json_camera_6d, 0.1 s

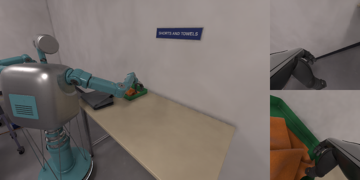R 41 10 1306, 6 91 40, 70 -33 64, 53, tips 15 13 124, 21 81 125, 4 81 125. L -975 -174 1325, 0 87 50, -27 48 -83, 68, tips 15 -5 124, 21 -88 125, 4 -88 125. Base. Camera 1438, 2 -91 -42
{"right": {"position": [0.041, 0.010, 1.306], "rotation": [-0.716, -0.242, 0.655, 0.695, -0.330, 0.638], "gripper": 0.053, "thumb": [0.015, 0.013, 0.124], "index": [0.021, 0.081, 0.125], "middle": [0.004, 0.081, 0.125]}, "left": {"position": [-0.975, -0.174, 1.325], "rotation": [0.963, 0.137, -0.232, -0.269, 0.481, -0.834], "gripper": 0.068, "thumb": [0.015, -0.005, 0.124], "index": [0.021, -0.088, 0.125], "middle": [0.004, -0.088, 0.125]}, "base": [0.000, 0.000, 0.000]}

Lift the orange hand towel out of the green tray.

{"right": {"position": [0.041, 0.016, 1.309], "rotation": [-0.710, -0.236, 0.663, 0.702, -0.319, 0.637], "gripper": 0.054, "thumb": [0.015, 0.012, 0.124], "index": [0.021, 0.081, 0.125], "middle": [0.004, 0.080, 0.125]}, "left": {"position": [-0.975, -0.174, 1.325], "rotation": [0.963, 0.137, -0.232, -0.269, 0.481, -0.834], "gripper": 0.067, "thumb": [0.015, -0.006, 0.124], "index": [0.021, -0.088, 0.125], "middle": [0.004, -0.088, 0.125]}, "base": [0.000, 0.000, 0.000]}
